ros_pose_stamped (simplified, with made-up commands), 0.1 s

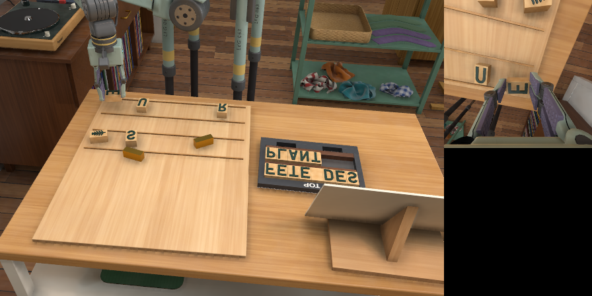R 568 -96 69, 0 0 -100, 45 -89 0, 44. Base. Camera 1446 512 728, -73 -23 -64, -33 94 3
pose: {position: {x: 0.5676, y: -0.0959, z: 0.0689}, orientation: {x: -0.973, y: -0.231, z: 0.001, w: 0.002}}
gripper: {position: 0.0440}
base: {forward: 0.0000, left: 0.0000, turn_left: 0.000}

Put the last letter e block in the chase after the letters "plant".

pose: {position: {x: 0.5685, y: -0.0614, z: 0.0839}, orientation: {x: -0.964, y: -0.265, z: 0.007, w: 0.002}}
gripper: {position: 0.0384}
